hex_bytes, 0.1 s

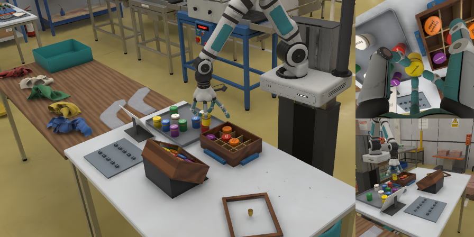R 42 914 1698, -1 100 1, -63 0 -78, 37, tips 0 -27 133, 100 -33 139, 15 21 132, -15 22 132, -99 -32 140. Base. Camera 1044, -5 48 88, 99 10 0

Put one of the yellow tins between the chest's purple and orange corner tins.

8F68198008018007E2DC6800800800800800800800800800800800800800800800800800800
